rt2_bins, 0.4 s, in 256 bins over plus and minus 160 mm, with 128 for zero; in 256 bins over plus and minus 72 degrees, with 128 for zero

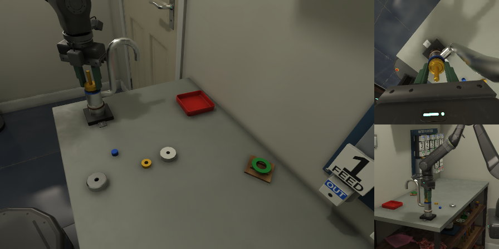R 536 -89 124, 0 0 -100, 56 -83 0, 37. Base. Camera 300 -671 481, 58 48 -66, 68 -73 7

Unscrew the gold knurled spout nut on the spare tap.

0 128 128 128 128 128 52 134 128 128 128
